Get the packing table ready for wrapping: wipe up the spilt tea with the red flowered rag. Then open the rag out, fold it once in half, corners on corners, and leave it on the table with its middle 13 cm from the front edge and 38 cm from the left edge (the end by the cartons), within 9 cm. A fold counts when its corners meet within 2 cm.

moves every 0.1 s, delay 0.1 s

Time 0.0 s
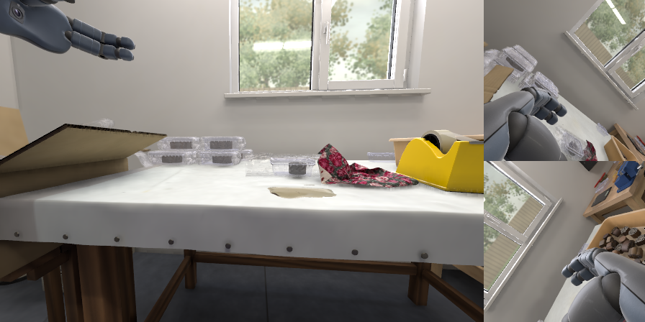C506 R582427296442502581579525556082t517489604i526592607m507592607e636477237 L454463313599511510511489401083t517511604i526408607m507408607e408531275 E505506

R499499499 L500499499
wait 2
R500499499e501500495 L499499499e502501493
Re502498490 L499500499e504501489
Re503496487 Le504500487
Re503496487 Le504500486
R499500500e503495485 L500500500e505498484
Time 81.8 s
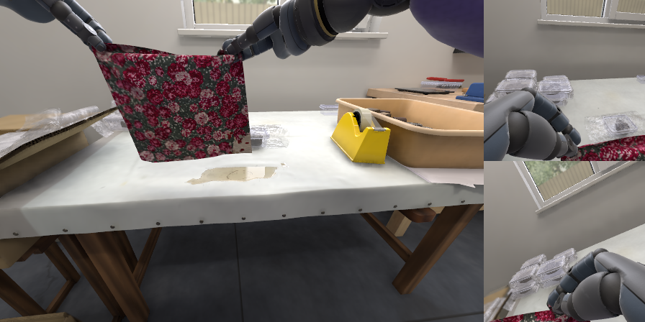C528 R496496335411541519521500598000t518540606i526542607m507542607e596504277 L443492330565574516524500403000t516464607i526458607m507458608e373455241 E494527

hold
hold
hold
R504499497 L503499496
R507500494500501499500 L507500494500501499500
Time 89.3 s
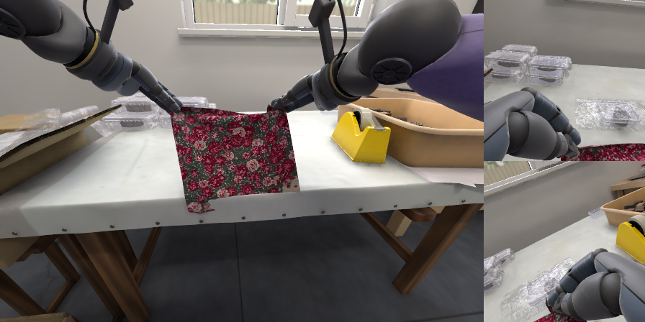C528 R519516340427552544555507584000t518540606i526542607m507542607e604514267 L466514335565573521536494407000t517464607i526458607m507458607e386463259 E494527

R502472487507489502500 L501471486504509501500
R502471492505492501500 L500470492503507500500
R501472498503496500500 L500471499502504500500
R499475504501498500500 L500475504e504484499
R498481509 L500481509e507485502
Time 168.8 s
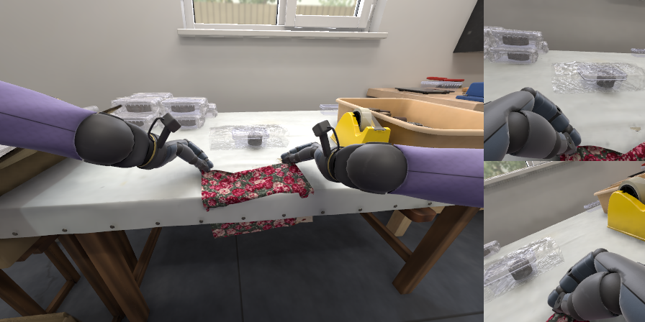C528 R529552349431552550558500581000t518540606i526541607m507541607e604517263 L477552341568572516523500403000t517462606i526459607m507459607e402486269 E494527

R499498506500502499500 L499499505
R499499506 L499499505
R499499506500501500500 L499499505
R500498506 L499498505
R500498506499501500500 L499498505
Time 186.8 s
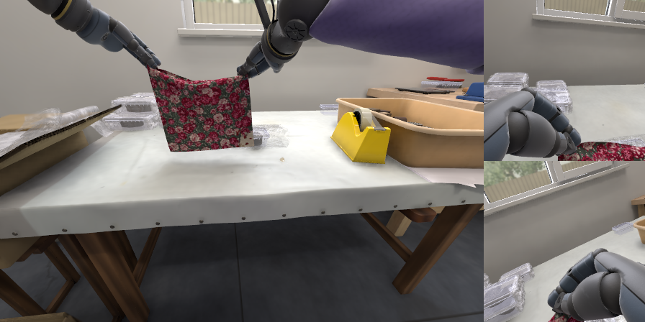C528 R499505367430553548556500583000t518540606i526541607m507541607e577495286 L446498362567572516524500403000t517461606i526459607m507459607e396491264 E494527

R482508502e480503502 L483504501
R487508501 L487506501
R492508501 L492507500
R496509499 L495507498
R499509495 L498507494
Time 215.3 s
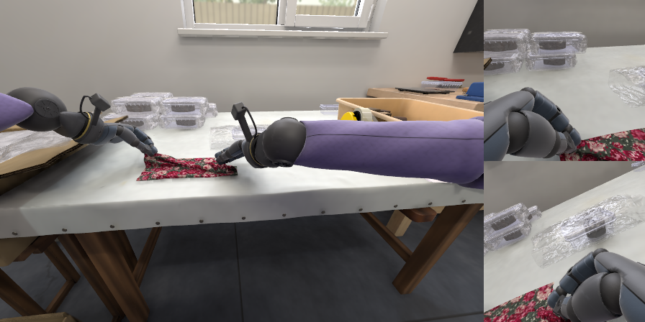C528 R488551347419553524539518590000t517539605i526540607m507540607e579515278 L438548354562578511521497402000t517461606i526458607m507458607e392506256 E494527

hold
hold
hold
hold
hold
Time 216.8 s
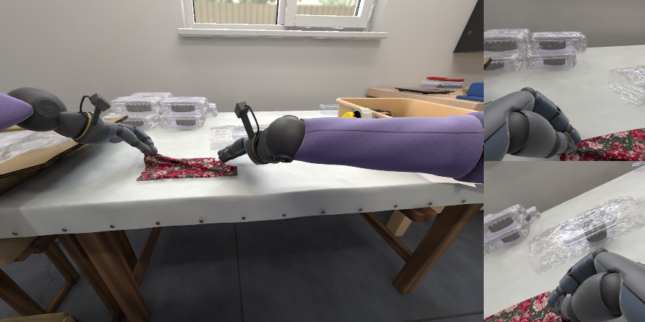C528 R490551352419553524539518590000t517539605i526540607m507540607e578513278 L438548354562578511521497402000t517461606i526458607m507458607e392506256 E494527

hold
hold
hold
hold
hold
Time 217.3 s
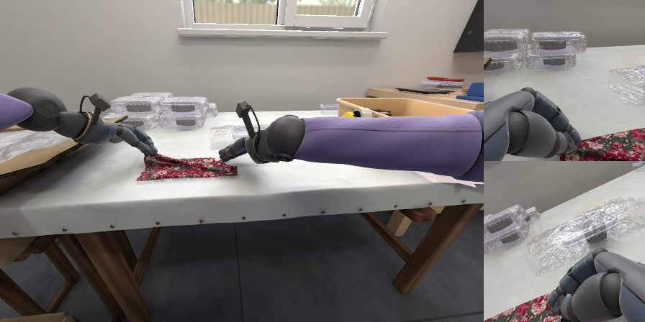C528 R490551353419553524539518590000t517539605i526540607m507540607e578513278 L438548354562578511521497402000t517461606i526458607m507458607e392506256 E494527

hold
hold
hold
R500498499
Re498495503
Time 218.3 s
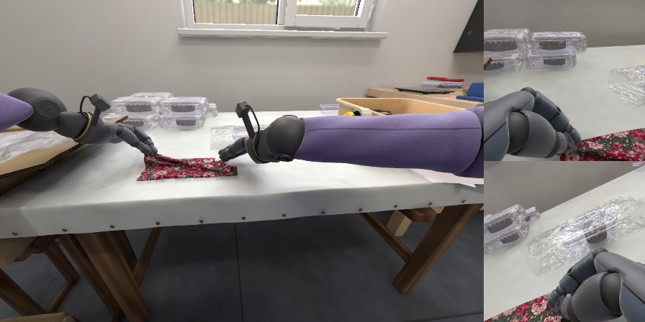C528 R490551353419553524539518590000t517539605i526540607m507540607e578512279 L438548354562578511521497402000t517461606i526458607m507458607e392506256 E494527

hold
hold
hold
hold
hold
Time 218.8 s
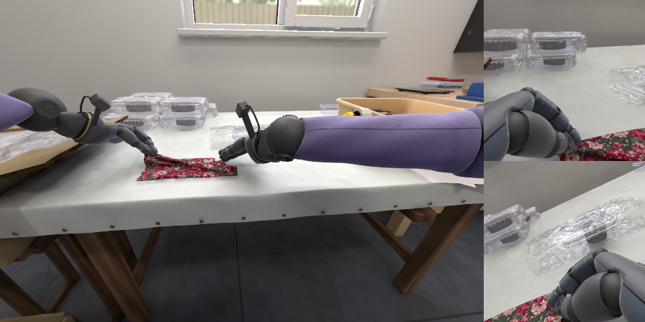C528 R490551353419553524539518590000t517539605i526540607m507540607e578512279 L438548354562578511521497402000t517461606i526458607m507458607e392506256 E494527

hold
hold
hold
hold
R501496500t504530482
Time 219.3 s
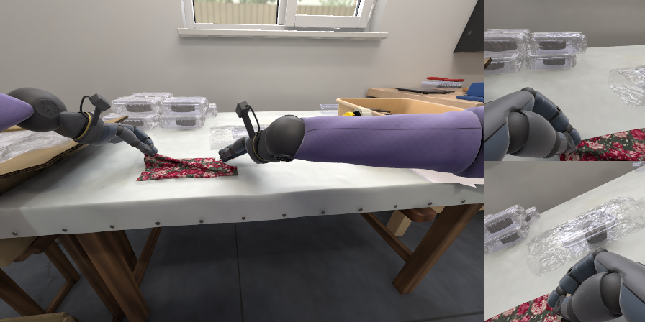C528 R490551353419553524539518590000t517539605i526540607m507540607e578512279 L438548354562578511521497402000t517461606i526458607m507458607e392506256 E494527

R502492501500500499500t503521488i500487490m500495496
R502489502499500496500t501499498i500506499m500509500
R501490501499500493500t500482501i500517500m500518501
R500492498499500489500t500479501i500519500m500519500
R499493497498500485500i500515500m500515500
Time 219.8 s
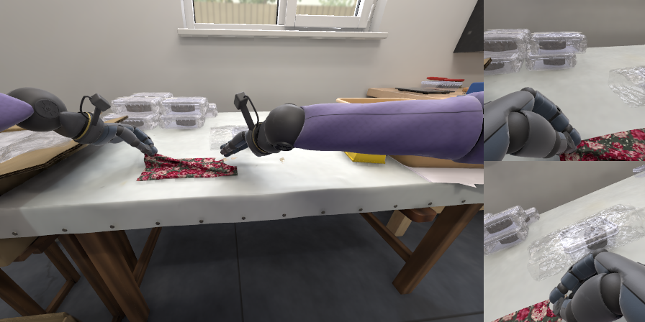C528 R491548354423559524540516590005t517531605i526552607m507552607e577507282 L438548354562578511521497402000t517461606i526458607m507458607e392506256 E494527

R498494496497499483500
R499495496497499483500
R499495497498500483500
R498494497498500483500e480483508
R498495497498500483500e478483507
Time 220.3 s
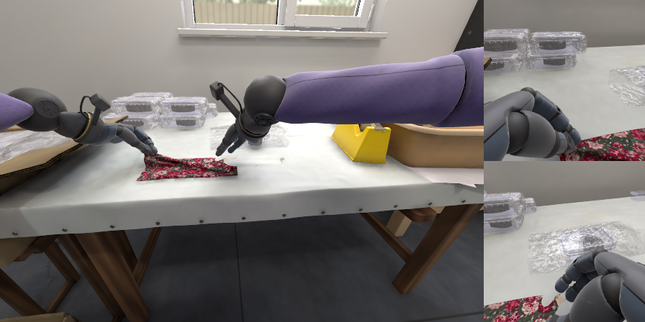C528 R490546352445581520544508590029t517518606i526563607m507563607e569498286 L438548354562578511521497402000t517461606i526458607m507458607e392506256 E494527

R499495497498500483500
R499496497498500486500
R499497497499500491500
R500497499500500496500
R501498499
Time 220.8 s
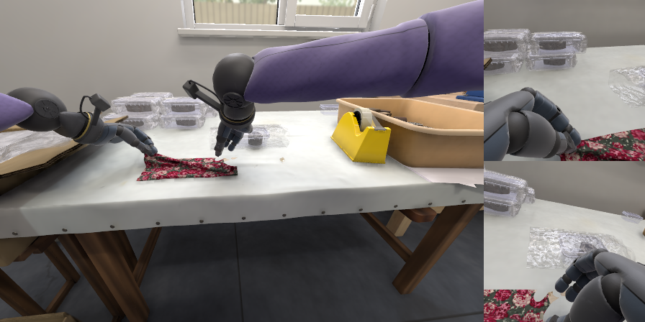C528 R490544351466593517545500589029t517518606i526563607m507563607e562493288 L438548354562578511521497402000t517461606i526458607m507458607e392506256 E494527

hold
R501499499500500500500
R500499499500499500500
R499500498499497500500
R498502496498494500500t500499500i500501500m500501500
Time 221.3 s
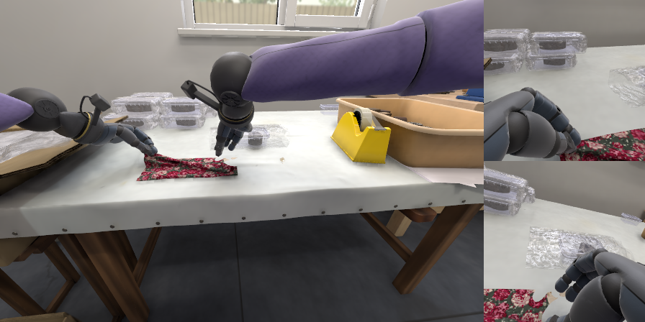C528 R490544351466593516543500590029t517518606i526563607m507563607e562493288 L438548354562578511521497402000t517461606i526458607m507458607e392506256 E494527

R497504495497490499500
R496506494496487499500
R497507495497490500500
R499507497498494500500
R500506498
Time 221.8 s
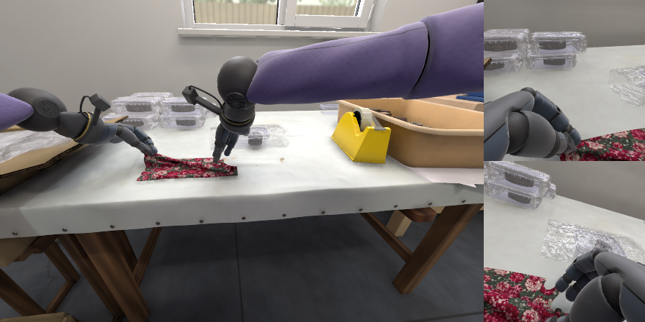C528 R488548349466594505527505596031t517517606i526564607m507564607e563495288 L438548354562578511521497402000t517461606i526458607m507458607e392506256 E494527

R500506498
R501505499
R501503499
R501501499
hold
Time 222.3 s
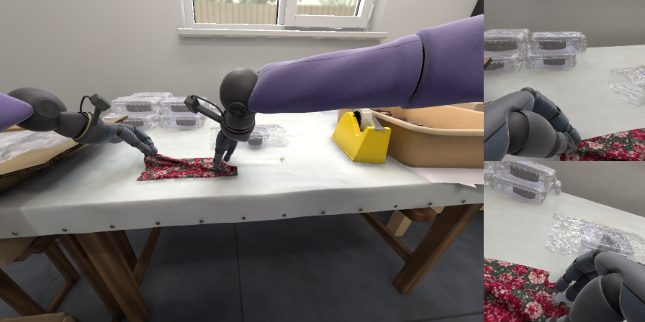C528 R488551349466594504526506596031t517517606i526564607m507564607e563496287 L438548354562578511521497402000t517461606i526458607m507458607e392506256 E494527

hold
Rt500501500i500499500
Rt500505499i500497499m500498499
R500498498t500504500i500495500m500495500
Rt501509498i500494498m500497499
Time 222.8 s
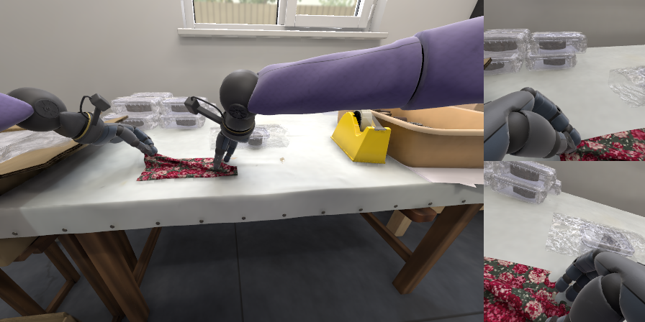C528 R488551349466594504526505596027t517519605i526562606m507562606e563496287 L438548354562578511521497402000t517461606i526458607m507458607e392506256 E494527

Rt500501500i500498500m500498500
R501498498t500508499i500495499m500498500
Rt499500501i500497501m500497501
Rt500506499i500495499m500498500
Rt500498501i500499501m500499501
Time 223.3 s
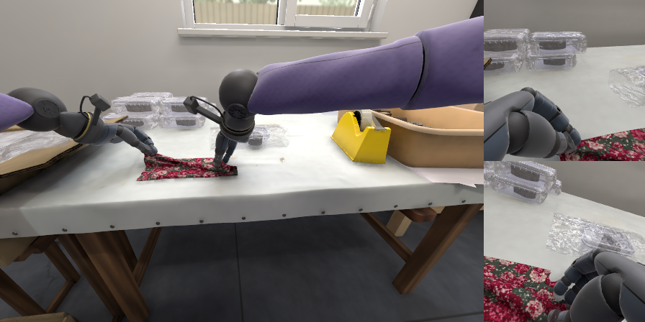C528 R488551348466594504526505596015t517526605i526557606m507557606e563496287 L438548354562578511521497402000t517461606i526458607m507458607e392506256 E494527

Rt500504499i500497499m500499500
R501498498t501510497i500492497m500496499
Rt502519493i500487494m500493497
Ri500488495
R500499498t501513495i500489496m500496499
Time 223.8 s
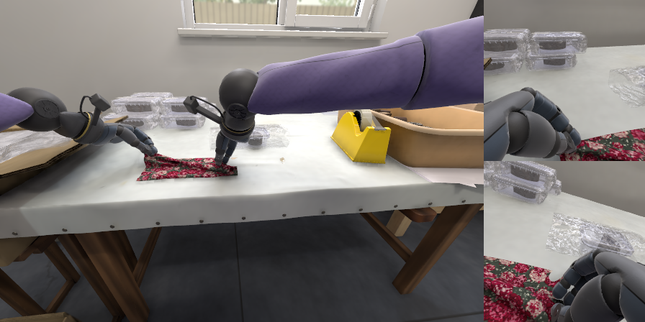C528 R488551348466594504526505596000t518539601i526549603m507549603e563496287 L438548354562578511521497402000t517461606i526458607m507458607e392506256 E494527

Rt502516492i500486493m500495499
R500498498t502517491i500485493m500494499
R501498498t503518490i500484492m500493498
R501498498t503519490e498497501
R500498498i500483491m500493497
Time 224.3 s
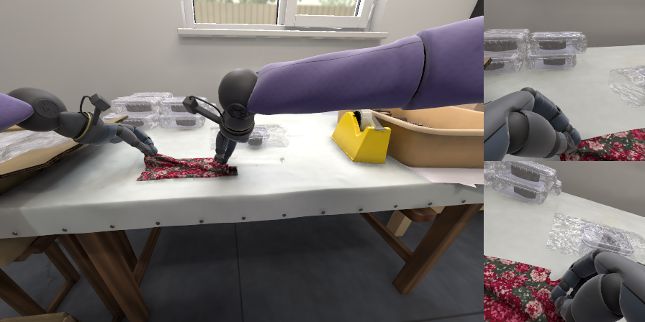C528 R488551348466594504526505596000t518541601i526546604m507546604e563496287 L438548354562578511521497402000t517461606i526458607m507458607e392506256 E494527

R500498498t503520489i500483490m500492497
hold
Rt503520488i500482489m500491496
Rt503521488
hold
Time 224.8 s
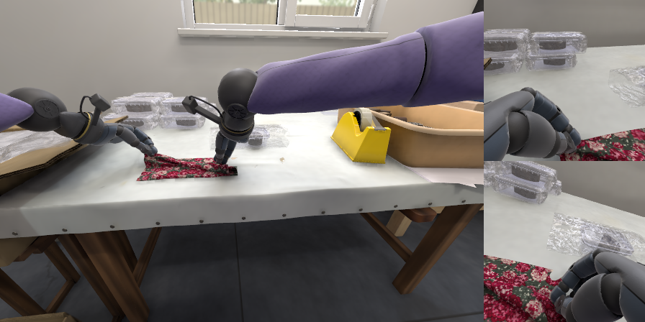C528 R487551347466594504526505596000t518542602i526546605m507546605e563495287 L438548354562578511521497402000t517461606i526458607m507458607e392506256 E494527

Ri500482489
hold
Ri500481489m500490496
Rt503521487
hold
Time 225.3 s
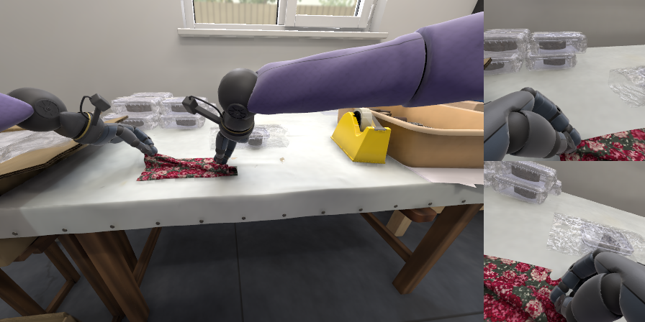C528 R487551347466594504526505596000t518542602i526546605m507546605e563495287 L438548354562578511521497402000t517461606i526458607m507458607e392506256 E494527

R501497500t503522487i500481488m500490495
R501496501
R502495503
R502495504
R503495506
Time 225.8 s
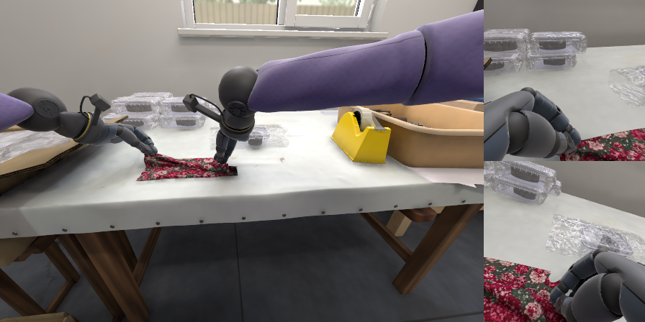C528 R488550349466594504526505596000t518542602i526545605m507545605e563495288 L438548354562578511521497402000t517461606i526458607m507458607e392506256 E494527

R504496507
R504496508
R504496508
R504497506
R503498504
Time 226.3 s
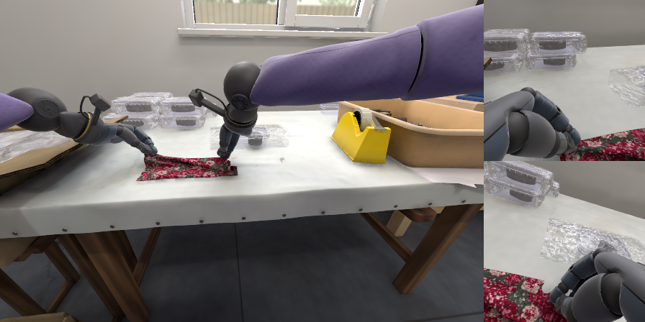C528 R490549353466594504526506596000t518542602i526545605m507545605e562494288 L438548354562578511521497402000t517461606i526458607m507458607e392506256 E494527

hold
hold
hold
hold
R501499500 L501499499
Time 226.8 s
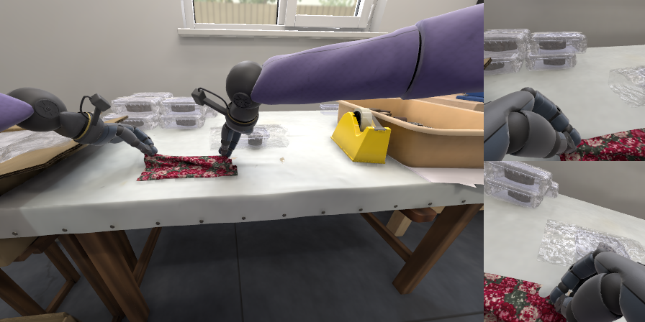C528 R490549354466594504526505596000t518542602i526545605m507545605e562494288 L438548354562578511521497402000t517461606i526458607m507458607e392506256 E494527

R501499502
R502500505 L501500499
R502501506 L501500500
R502501507 L501500500
R502501507t503523486 L501500500
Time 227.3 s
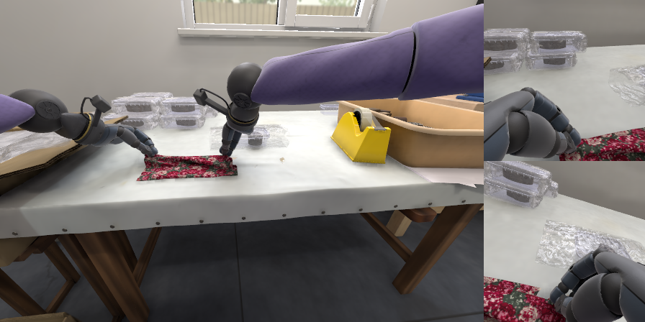C528 R490549357466594504526506596000t518542602i526545605m507545605e560494288 L439549355562578510521497402000t517461606i526458607m507458607e393506256 E494527

R503501506 L501500500
R502501504 L501500500
R502501503 L501500500500500500500
R502502503 L501500499
R502501503 L501500499
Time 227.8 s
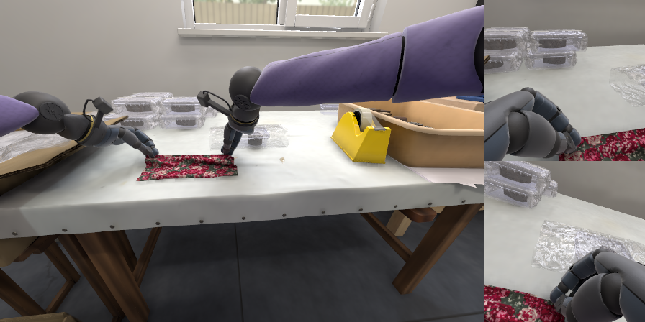C528 R491551360466594504526506596000t518542602i526545606m507546606e558495287 L439550356562578510521497402000t517461606i526458607m507458607e394506257 E494527

R502500502
hold
hold
hold
hold
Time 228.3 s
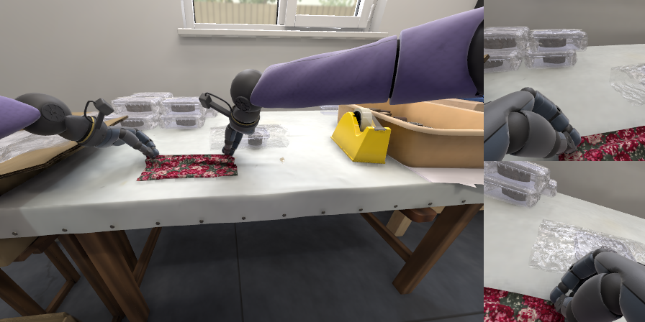C528 R491551361466594504526506596000t518542602i526545606m507546606e557495287 L439550356562578510521497402000t517461606i526458607m507458607e394506257 E494527

hold
hold
R502498498
hold
hold
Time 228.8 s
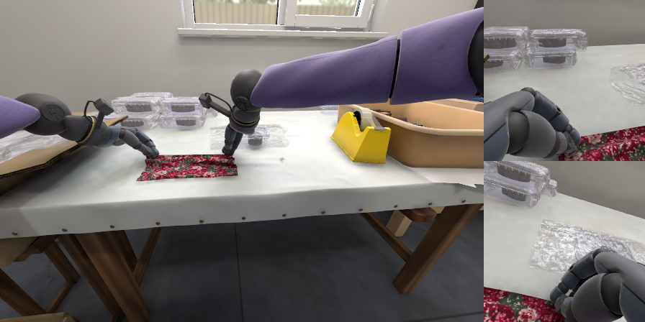C528 R492551361466594504526505596000t518542602i526545606m507546606e558495287 L439550356562578510521497402000t517461606i526458607m507458607e394506257 E494527

hold
hold
hold
hold
R502498499 L503499499
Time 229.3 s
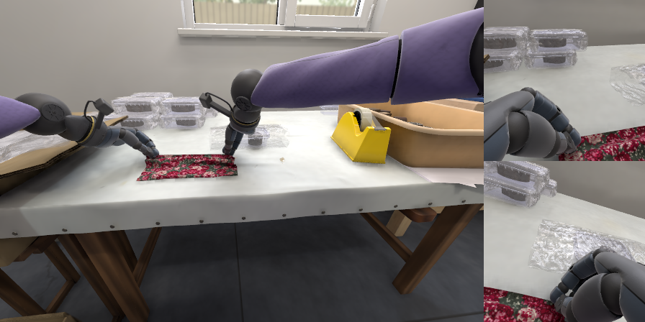C528 R492551361466594504526505596000t518542602i526545606m507546606e558495287 L439550356562578510521497402000t517461606i526458607m507458607e394506257 E494527

R503499499
R504499499 L504499499
R504498499 L503499498
R503498499 L503499498
hold
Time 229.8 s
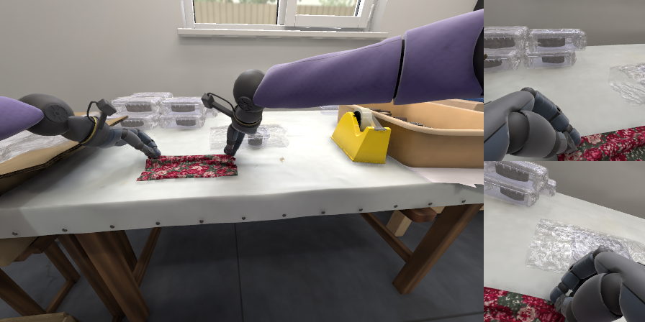C528 R493551361466594504526505596000t518542602i526546606m507546606e559495287 L440551356562578510521497402000t517461606i526458607m507458607e395507257 E494527

hold
L501498499
hold
hold
hold
